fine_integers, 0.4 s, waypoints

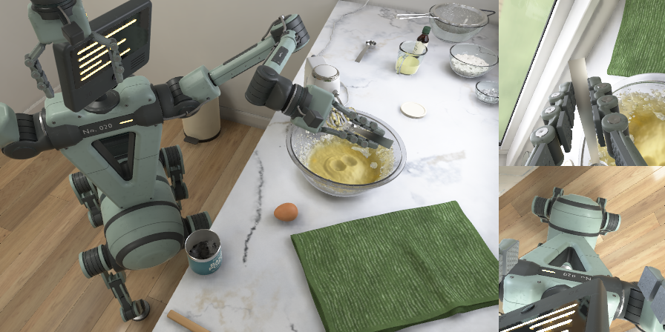R 280 -6 304, 0 0 -100, 0 -100 0, 116. L 547 495 220, 53 77 -36, 32 -58 -75, 15. Camera 960 48 720, -63 27 -73, 39 92 0
28040,-630,30366,-31414,-3,1,11598,54663,49477,22029,-20339,-326,-8053,1525

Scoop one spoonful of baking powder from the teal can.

28022,-625,30379,-31414,-5,-6,11600,54211,47872,22221,-17271,998,-8858,40
